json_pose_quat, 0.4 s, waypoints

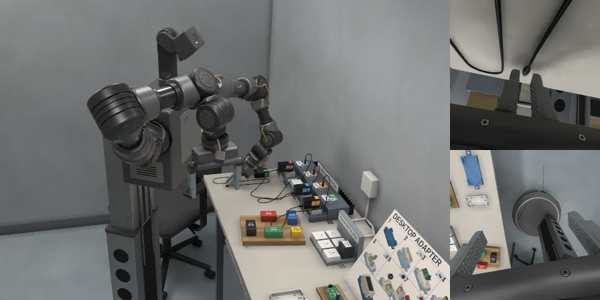R 331 -350 501, 0 0 -100, -77 -64 0, 110. L 103 513 23, -60 -37 -71, 52 -85 0, 16. Base. Camera 716 -1465 1179, -28 86 -43, 95 31 1
{"right": {"position": [0.331, -0.350, 0.501], "rotation": [0.000, 0.906, -0.422, -0.001], "gripper": 0.110}, "left": {"position": [0.103, 0.513, 0.023], "rotation": [0.105, 0.889, 0.252, -0.368], "gripper": 0.016}, "base": [0.000, 0.000, 0.000]}

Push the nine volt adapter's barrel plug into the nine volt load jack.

{"left": {"position": [0.102, 0.512, 0.015], "rotation": [0.105, 0.889, 0.252, -0.367]}, "base": [0.000, 0.000, -0.001]}
